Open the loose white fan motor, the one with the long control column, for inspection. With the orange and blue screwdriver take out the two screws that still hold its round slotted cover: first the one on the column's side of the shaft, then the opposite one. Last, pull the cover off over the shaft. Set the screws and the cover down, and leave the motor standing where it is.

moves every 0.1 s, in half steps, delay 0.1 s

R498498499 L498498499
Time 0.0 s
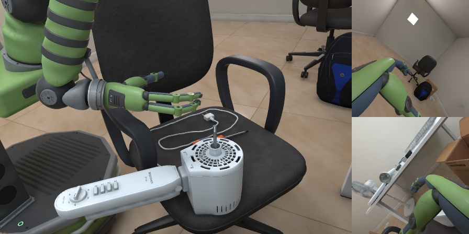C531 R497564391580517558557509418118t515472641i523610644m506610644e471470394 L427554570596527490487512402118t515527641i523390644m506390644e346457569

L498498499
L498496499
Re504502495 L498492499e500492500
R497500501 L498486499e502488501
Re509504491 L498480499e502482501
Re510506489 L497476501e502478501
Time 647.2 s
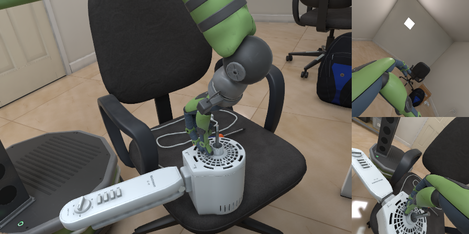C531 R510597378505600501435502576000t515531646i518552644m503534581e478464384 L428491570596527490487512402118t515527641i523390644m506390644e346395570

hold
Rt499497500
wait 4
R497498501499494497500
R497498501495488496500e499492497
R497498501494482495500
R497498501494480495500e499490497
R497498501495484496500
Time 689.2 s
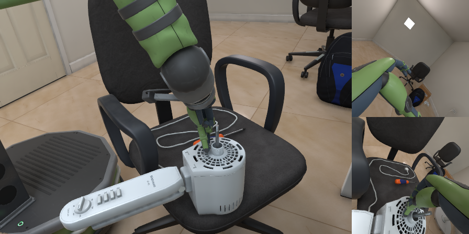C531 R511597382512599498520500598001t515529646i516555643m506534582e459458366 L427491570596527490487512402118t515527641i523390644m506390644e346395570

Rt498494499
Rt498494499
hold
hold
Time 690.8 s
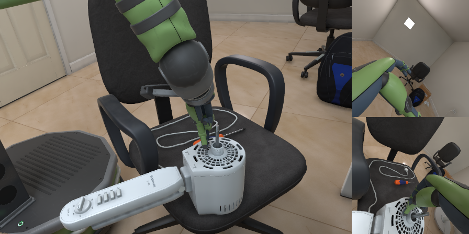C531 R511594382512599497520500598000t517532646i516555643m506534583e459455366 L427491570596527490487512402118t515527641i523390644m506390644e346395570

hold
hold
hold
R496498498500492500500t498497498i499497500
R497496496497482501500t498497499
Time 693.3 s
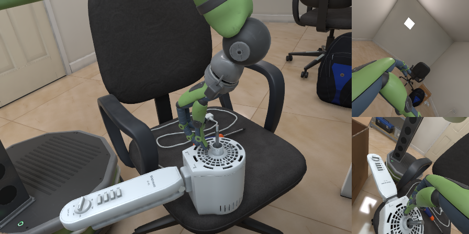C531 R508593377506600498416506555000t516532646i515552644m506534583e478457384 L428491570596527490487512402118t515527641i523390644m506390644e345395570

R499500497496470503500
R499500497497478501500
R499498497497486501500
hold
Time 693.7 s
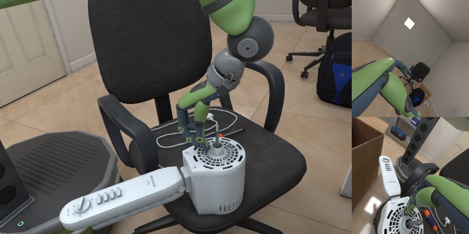C531 R508593377505600498409506541000t516532646i515552644m506534583e479458384 L428491570596527490487512402118t515527641i523390644m506390644e346395570

hold
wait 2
R500500500
R502504501
R504508500
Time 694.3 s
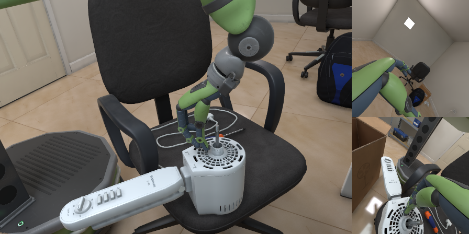C531 R508593376505600497408506539000t516532646i515552644m506534583e479458385 L428491570596527490487512402118t515527641i523390644m506390644e346395570

R506508501
R507508499
R505508498
R503508499
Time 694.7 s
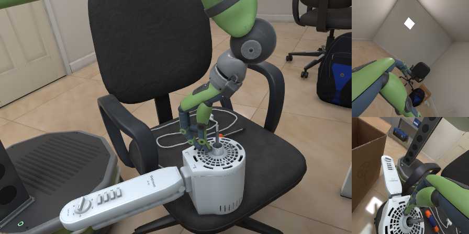C531 R509594376505600497408506539000t516532646i515552644m506534583e480460385 L428491570596527490487512402118t515527641i523390644m506390644e346395570

hold
Rm499500499
Ri501500500
R498498499
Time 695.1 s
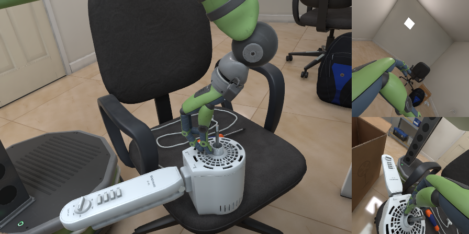C531 R510595376505600497408506539000t516532646i515552644m506534583e480462386 L428491570596527490487512402118t515527641i523390644m506390644e346395570

hold
Rm499500500
hold
R498500499m500501500
Rm501500500
R498502499m500500499
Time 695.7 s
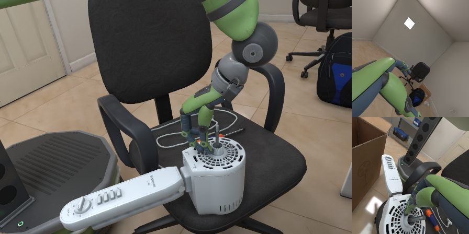C531 R510596376505600497408506539000t516532646i516552644m505534583e480462386 L428491570596527490487512402118t515527641i523390644m506390644e346395570

R498504499
R498504499m499500500
R498504499
R498504499t499499500
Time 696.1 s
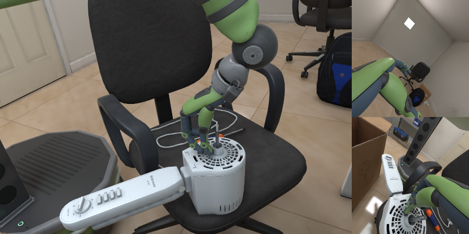C531 R510596376505600497408506539000t516531646i516552644m505534583e480463386 L428491570596527490487512402118t515527641i523390644m506390644e346395570

hold
R498502499i501500500
hold
hold
Rt499499500
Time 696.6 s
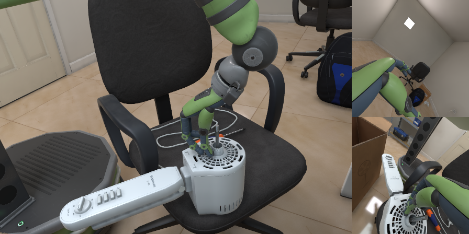C531 R510597376505600497408506539000t515531646i517552644m504534583e480464386 L428491570596527490487512402118t515527641i523390644m506390644e346395570

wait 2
Rt499505499i499496500
R499498502
Rt500505499
Rt500503500i500495500
Ri500498499m501500498
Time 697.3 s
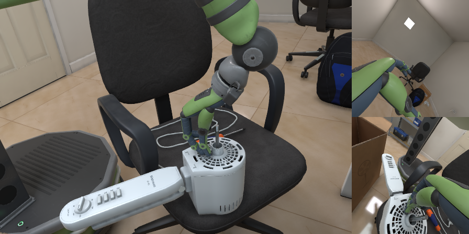C531 R510597376505600497408506539000t515535646i517549644m504534583e480464386 L428491570596527490487512402118t515527641i523390644m506390644e346395570

Rt500504500i500497498m501500497
Ri500497498m501500497
Rm501500496
Ri500497499
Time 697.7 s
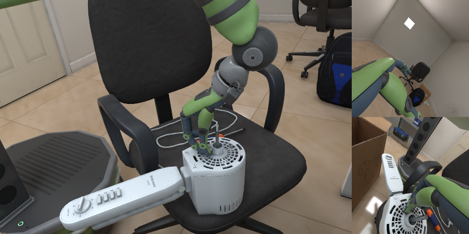C531 R510597376505600497408506539000t515535646i517548644m505535582e480464386 L428491570596527490487512402118t515527641i523390644m506390644e346395570

R498498499i499497499m501500496
Rm501500496
hold
Rm500500496
Rm500500496
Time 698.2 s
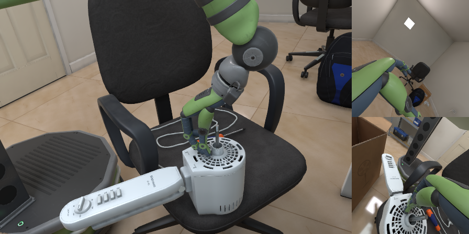C531 R510597376505600497408506539000t516536646i515548644m506535580e480464386 L428491570596527490487512402118t515527641i523390644m506390644e346395570

hold
Rt499504499
R498496499
R498492499
R496486500
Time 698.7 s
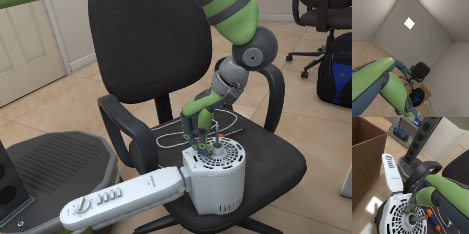C531 R510597376505600497408506539000t516537645i515549644m506535579e480464386 L428491570596527490487512402118t515527641i523390644m506390644e346395570

R491482505
R484478510
R480480515
R477482515t499502500i500497499
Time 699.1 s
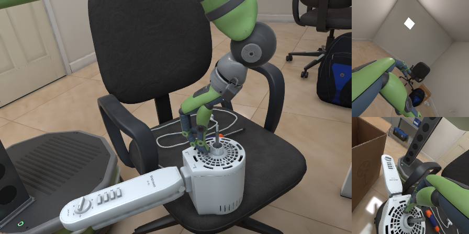C531 R509596376505600497408506539000t516537645i515549644m506535579e480461386 L428491570596527490487512402118t515527641i523390644m506390644e346395570

R478490514
R483494512t500502499
hold
Rm500500497
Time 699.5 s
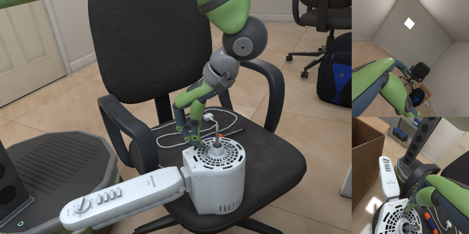C531 R506593379505600497408506539000t516536646i515549644m506535579e479457385 L428491570596527490487512402118t515527641i523390644m506390644e346395570

hold
hold
R500496500503510499500m500500498
R499496502503520499500t499499499i500499499
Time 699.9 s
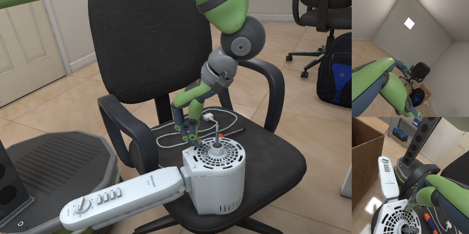C531 R506593379505600497408506539000t516538645i515549644m506535578e479456385 L428491570596527490487512402118t515527641i523390644m506390644e346395570

R500496500504532497500t499494500i500503500m500499501
R501498503504540497500t499489500i500506500m500499502
R502498501505544498500t499488500i500506500m499499502
R503498504506546496500i500505500m499499502
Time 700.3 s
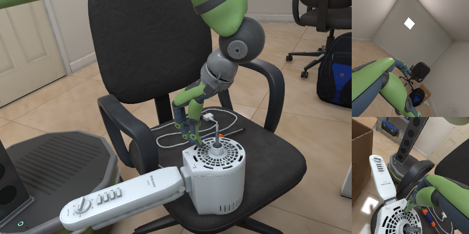C531 R506593380506600498416506554000t517534646i515553644m506534580e477457383 L428491570596527490487512402118t515527641i523390644m506390644e346395570

R504496502506548496500
R502496501506550496500
R504496502506550496500
R505498503506548496500t499495500
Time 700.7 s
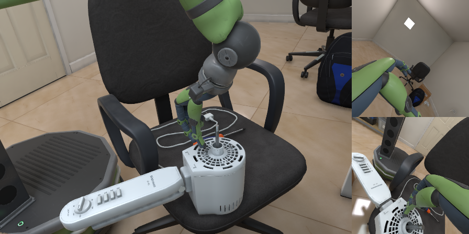C531 R507593380507600499433505574000t516530646i515557644m505533582e473457378 L428491570596527490487512402118t515527641i523390644m506390644e346395570

R505500503506548496500
R507502504506548496500t498496500
R506502501505548498500m499501500
R507502504505546498500
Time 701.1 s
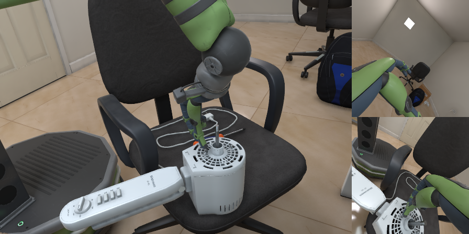C531 R508593381508600500452504588002t516528646i515557644m505533582e469458374 L428491570596527490487512402118t515527641i523390644m506390644e346395570

R505502503505542498500m500501500
R505500503506538496500i501500500
R504500502504532497500
R504498502504524497500
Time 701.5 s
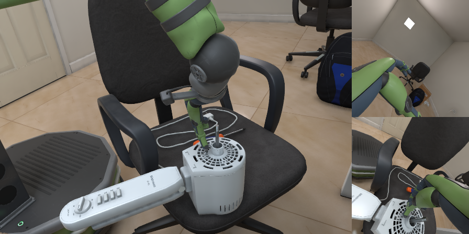C531 R509594381509600501475501597002t515527646i516557644m505533582e465459370 L428491570596527490487512402118t515527641i523390644m506390644e346395570

R500500500501516498500
R500498500
hold
hold
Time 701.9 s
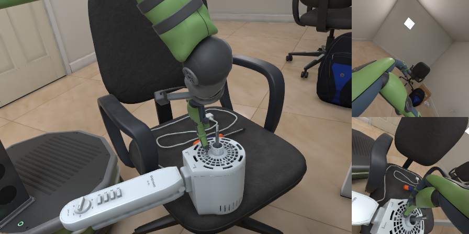C531 R510594381510599501486500599002t515527646i517557644m505533582e462459369 L427491570596527490487512402118t515527641i523390644m506390644e346395570

R497500501i499500500
R497502501
R497504501
R500506500
R499506502
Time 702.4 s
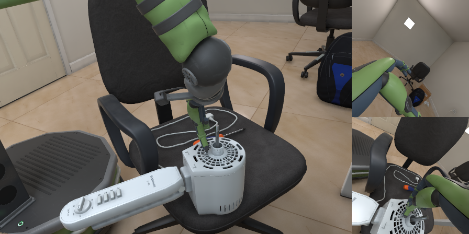C531 R510594382510599501486501599002t515527646i516557644m505533582e462459368 L428491570596527490487512402118t515527641i523390644m506390644e346395570

hold
R497502501
hold
hold
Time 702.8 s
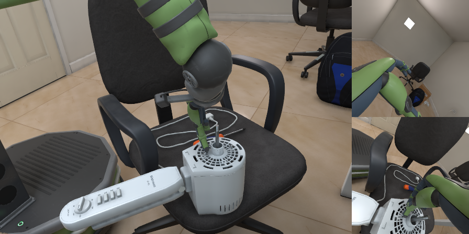C531 R510595382510599501486501599002t515527646i516557644m505533582e462460369 L428491570596527490487512402118t515527641i523390644m506390644e346395570

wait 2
R498500499
hold
R497502501
R499500502
R500500504
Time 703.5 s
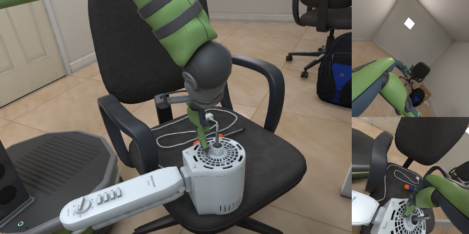C531 R510596382510599501486500599002t515527646i516557644m505533582e462460369 L428491570596527490487512402118t515527641i523390644m506390644e346395570

hold
R500498504
R500498504
R500498504
